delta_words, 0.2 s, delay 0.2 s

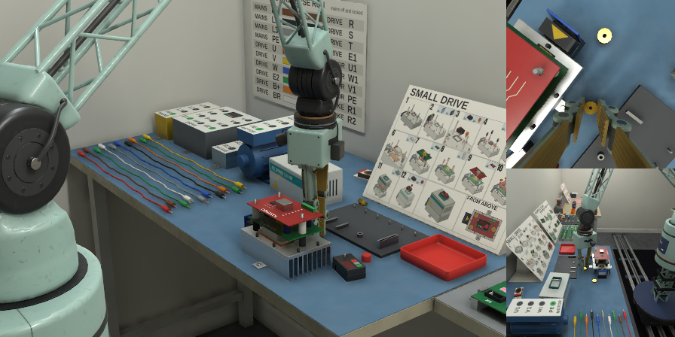R 118 707 1555, 0 100 0, 44 0 90, 24. Base. Camera 734, -1 34 94, 100 3 0

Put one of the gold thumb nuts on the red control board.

R up 10 close 9
